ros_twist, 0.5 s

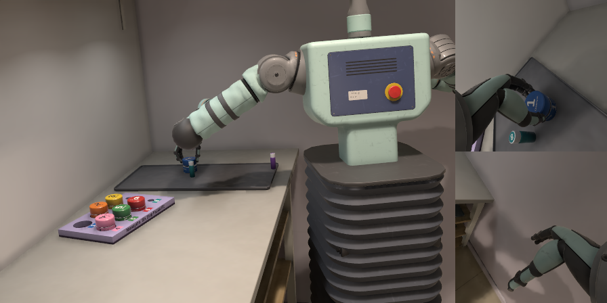R 378 -137 163, 0 0 -100, 100 0 0, 81, tips 13 -10 103, 18 89 104, 3 90 105. L 391 509 51, 0 0 -100, -28 -96 0, 41, tips 11 -14 104, 21 -67 105, 4 -67 105. Base. Camera -1449 457 544, 97 -4 -25, -7 -99 -8

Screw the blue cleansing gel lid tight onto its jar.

right_twist: {linear: {x: -0.001, y: -0.002, z: 0.000}, angular: {x: 0.00, y: 0.00, z: 0.00}}
right_gripper: {position: 0.081}
right_thumb: {thumb_x: 0.000, thumb_y: 0.000, thumb_z: 0.000}
right_index: {index_x: 0.000, index_y: 0.000, index_z: 0.000}
right_middle: {middle_x: 0.000, middle_y: 0.000, middle_z: 0.000}
left_twist: {linear: {x: -0.001, y: 0.000, z: -0.010}, angular: {x: 0.00, y: 0.00, z: -0.22}}
left_gripper: {position: 0.027}
left_thumb: {thumb_x: 0.000, thumb_y: 0.000, thumb_z: 0.000}
left_index: {index_x: 0.000, index_y: 0.000, index_z: 0.000}
left_middle: {middle_x: 0.000, middle_y: 0.000, middle_z: 0.000}
cmd_vel: {linear: {x: 0.000, y: 0.000}, angular: {z: 0.000}}
